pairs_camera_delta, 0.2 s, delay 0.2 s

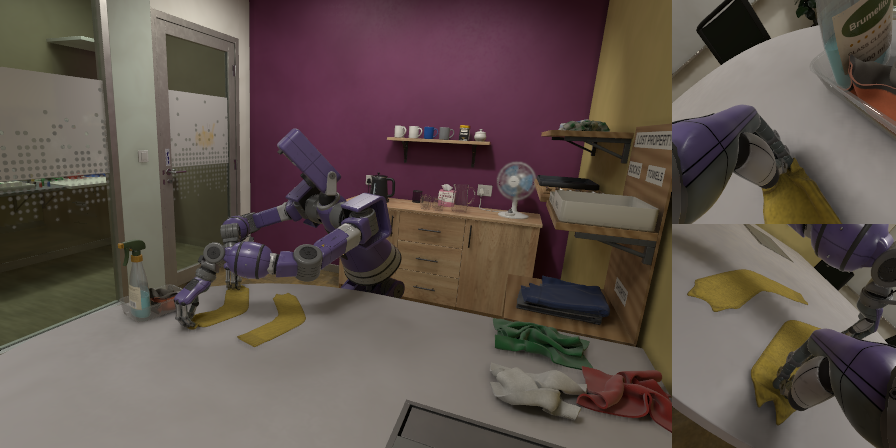R -384 240 1566, -2 99 14, 26 14 -95, 0, tips 15 54 118, 23 55 125, 4 50 123, -12 51 122. L -462 302 1277, -1 96 27, 64 -20 74, 0, tips 12 -52 118, 20 -52 125, 3 -58 126, -12 -50 122. Base. Camera 617, 4 -97 -22

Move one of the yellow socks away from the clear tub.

R: position x=+0 y=-3 z=-1 rotation rx=+0.0 ry=+0.1 rz=+0.1 thumb thumb_x=+0 thumb_y=-8 thumb_z=+6 index index_x=-2 index_y=-6 index_z=+0 middle middle_x=+0 middle_y=-1 middle_z=+3 ring ring_x=+0 ring_y=-4 ring_z=+0 | L: position x=+0 y=-3 z=-1 rotation rx=+0.0 ry=+0.0 rz=+0.0 thumb thumb_x=+7 thumb_y=-22 thumb_z=-13 index index_x=-1 index_y=+20 index_z=-11 middle middle_x=+1 middle_y=+15 middle_z=-7 ring ring_x=+0 ring_y=+0 ring_z=+0
